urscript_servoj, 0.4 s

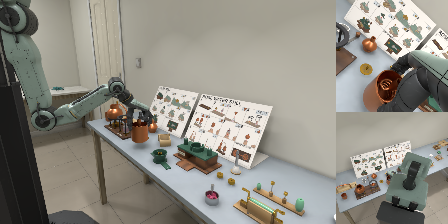R joints -18 0 119 16 -86 -24, 492 209 126, 0 0 -100, 70 71 0, 84, tips 20 5 149, 31 107 150, 8 108 150, -13 51 67. Torso joints 674. Base. Camera 740 -779 486, -9 96 -27, 100 9 -1
servoj([-0.3124, 0.0025, 2.0805, 0.2773, -1.4952, -0.4146])
rq_move(70)
set_thumb([0.020, 0.005, 0.149])
set_index([0.031, 0.107, 0.150])
set_middle([0.008, 0.108, 0.150])
set_ring([-0.013, 0.051, 0.067])
set_torso([0.674])
set_base([0.000, 0.000, 0.0000])

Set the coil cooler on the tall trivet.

servoj([-0.4868, 0.0620, 2.2447, 0.1798, -1.6811, -0.2261])
rq_move(102)
set_thumb([0.022, 0.038, 0.146])
set_index([0.030, 0.090, 0.149])
set_middle([0.008, 0.091, 0.148])
